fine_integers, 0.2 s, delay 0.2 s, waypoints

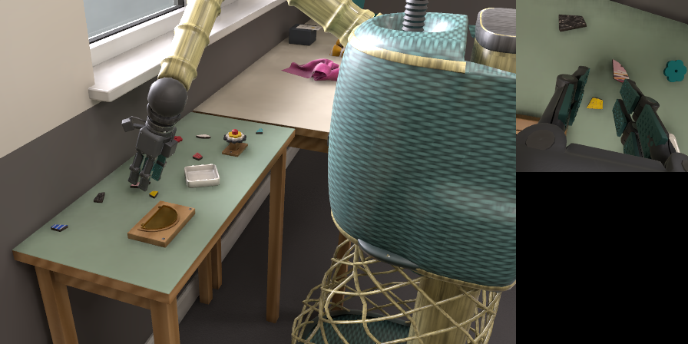R 615 179 53, 35 -2 -94, -6 -100 0, 44. Camera -25 1136 680, 30 -82 -48, -94 -35 2
61451,17881,5334,30780,-894,5580,4407

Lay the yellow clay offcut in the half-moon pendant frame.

61261,17871,3825,30801,-907,5596,3108
